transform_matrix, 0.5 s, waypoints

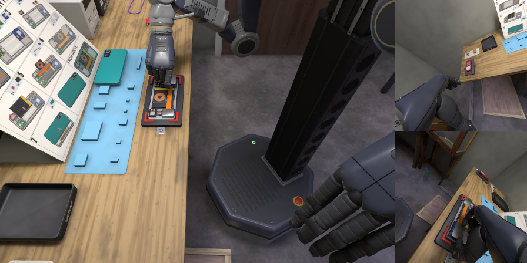R 353 -177 875, 3 -1 -100, 46 89 0, 17, tips 17 23 106, 17 67 107, 6 44 66, -10 41 59, -21 40 54. L 334 359 1116, 0 0 -100, -100 0 0, 96, tips 15 12 123, 21 -106 124, 4 -106 125, -13 -107 122, -28 -104 102. Base. Camera 536 389 1420, -26 -53 -81, -89 45 -1
right matrix: -0.889 0.456 0.026 0.353 0.456 0.890 -0.015 -0.177 -0.030 -0.001 -1.000 0.875; gripper: 0.017; thumb: 0.017 0.023 0.106; index: 0.017 0.067 0.107; middle: 0.006 0.044 0.066; ring: -0.010 0.041 0.059; little: -0.021 0.040 0.054
left matrix: 0.001 -1.000 -0.003 0.334 -1.000 -0.001 -0.002 0.359 0.002 0.003 -1.000 1.116; gripper: 0.096; thumb: 0.015 0.012 0.123; index: 0.021 -0.106 0.124; middle: 0.004 -0.106 0.125; ring: -0.013 -0.107 0.122; little: -0.028 -0.104 0.102
base: 0.000 0.000 0.000

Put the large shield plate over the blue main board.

right matrix: -0.877 0.481 0.019 0.354 0.480 0.877 -0.011 -0.175 -0.022 -0.001 -1.000 0.867; gripper: 0.015; thumb: 0.017 0.024 0.105; index: 0.017 0.065 0.106; middle: 0.006 0.044 0.067; ring: -0.010 0.041 0.060
left matrix: 0.001 -1.000 -0.002 0.334 -1.000 -0.001 -0.001 0.359 0.001 0.002 -1.000 1.116
